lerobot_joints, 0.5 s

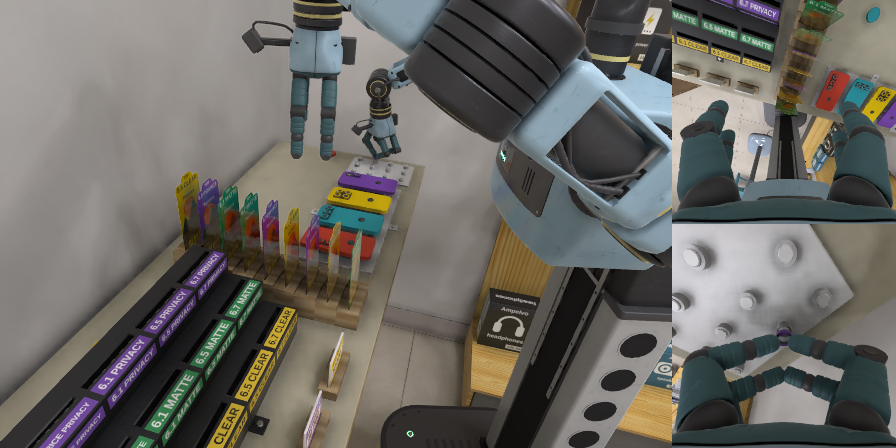R joints 49 108 -84 95 -87 64 -131, 236 -623 19, -15 -8 -99, 48 -88 0, 6, tips 19 -11 109, 19 11 109, -19 6 108, -19 -6 107. L joints 122 18 -94 86 -60 98 -20, 428 19 336, 0 0 -100, 0 -100 0, 112, tips 19 66 131, 19 -66 131, -19 -66 131, -19 66 131. Torso joints 671. Base. Camera 417 627 568, -4 -85 -53, -100 1 7
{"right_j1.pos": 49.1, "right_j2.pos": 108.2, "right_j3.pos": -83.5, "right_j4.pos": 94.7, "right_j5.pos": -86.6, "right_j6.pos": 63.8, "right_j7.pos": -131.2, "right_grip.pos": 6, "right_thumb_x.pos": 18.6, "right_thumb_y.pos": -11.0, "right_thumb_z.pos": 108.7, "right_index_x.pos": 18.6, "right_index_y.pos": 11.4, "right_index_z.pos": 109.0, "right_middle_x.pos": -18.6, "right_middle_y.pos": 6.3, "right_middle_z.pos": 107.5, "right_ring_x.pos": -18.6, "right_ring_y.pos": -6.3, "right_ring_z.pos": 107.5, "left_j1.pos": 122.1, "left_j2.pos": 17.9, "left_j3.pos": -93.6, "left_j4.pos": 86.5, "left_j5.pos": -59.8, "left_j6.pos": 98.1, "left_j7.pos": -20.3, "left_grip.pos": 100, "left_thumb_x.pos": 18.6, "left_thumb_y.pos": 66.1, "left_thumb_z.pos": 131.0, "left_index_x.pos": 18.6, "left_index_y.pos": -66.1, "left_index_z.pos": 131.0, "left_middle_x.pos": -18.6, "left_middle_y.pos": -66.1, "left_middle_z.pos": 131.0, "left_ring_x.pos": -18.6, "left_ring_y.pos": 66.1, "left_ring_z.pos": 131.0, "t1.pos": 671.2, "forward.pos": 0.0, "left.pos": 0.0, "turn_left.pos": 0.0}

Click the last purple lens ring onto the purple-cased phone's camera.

{"right_j1.pos": 51.7, "right_j2.pos": 107.4, "right_j3.pos": -73.9, "right_j4.pos": 108.4, "right_j5.pos": -90.5, "right_j6.pos": 75.6, "right_j7.pos": -115.7, "right_grip.pos": 0, "right_thumb_x.pos": 18.6, "right_thumb_y.pos": -4.9, "right_thumb_z.pos": 104.8, "right_index_x.pos": 18.6, "right_index_y.pos": 2.5, "right_index_z.pos": 103.1, "right_middle_x.pos": -18.6, "right_middle_y.pos": 0.0, "right_middle_z.pos": 103.3, "right_ring_x.pos": -18.6, "right_ring_y.pos": 0.1, "right_ring_z.pos": 103.3, "left_j1.pos": 122.1, "left_j2.pos": 17.9, "left_j3.pos": -93.6, "left_j4.pos": 86.4, "left_j5.pos": -59.8, "left_j6.pos": 98.1, "left_j7.pos": -20.3, "left_grip.pos": 100, "left_thumb_x.pos": 18.6, "left_thumb_y.pos": 66.1, "left_thumb_z.pos": 131.0, "left_index_x.pos": 18.6, "left_index_y.pos": -66.1, "left_index_z.pos": 131.0, "left_middle_x.pos": -18.6, "left_middle_y.pos": -66.1, "left_middle_z.pos": 131.0, "left_ring_x.pos": -18.6, "left_ring_y.pos": 66.1, "left_ring_z.pos": 131.0, "t1.pos": 670.9, "forward.pos": 0.0, "left.pos": 0.0, "turn_left.pos": 0.0}
